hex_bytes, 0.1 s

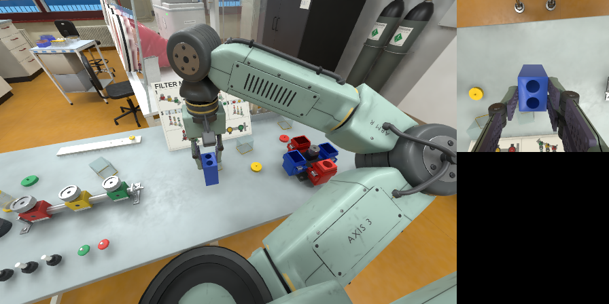R -52 321 290, -1 100 0, -97 -1 -22, 38. Base. Head -17 46. Camera 549, 0 72 70, 100 0 0

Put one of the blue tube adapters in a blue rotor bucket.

7E46CE7FF800800800C32800800800800800
